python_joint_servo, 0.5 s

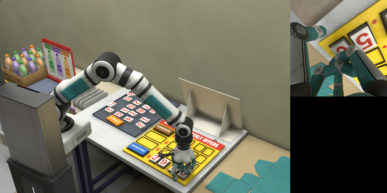R joints 74 44 89 -3 47 -62, 211 -569 39, -4 0 -100, 98 -17 -4, 47, tips 0 -49 147, -14 4 118, 15 17 144, -14 18 144, 20 7 91. Torso joints 666. Base. Camera -871 -1069 1173, 72 45 -52, 51 -86 -4
arm.servo_j([1.296, 0.770, 1.562, -0.049, 0.826, -1.089])
arm.gripper.move(0.047)
arm.move_thumb(0.000, -0.049, 0.147)
arm.move_index(-0.014, 0.004, 0.118)
arm.move_middle(0.015, 0.017, 0.144)
arm.move_ring(-0.014, 0.018, 0.144)
arm.move_little(0.020, 0.007, 0.091)
torso.move(0.666)
base.move(0.000, 0.000, 0.000)

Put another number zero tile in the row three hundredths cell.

arm.servo_j([1.292, 0.738, 1.567, -0.069, 0.868, -1.073])
arm.gripper.move(0.055)
arm.move_thumb(0.000, -0.050, 0.147)
arm.move_index(-0.017, 0.006, 0.113)
arm.move_middle(0.015, 0.023, 0.147)
arm.move_ring(-0.016, 0.023, 0.148)
arm.move_little(0.020, 0.007, 0.093)
base.move(0.000, 0.000, -0.001)
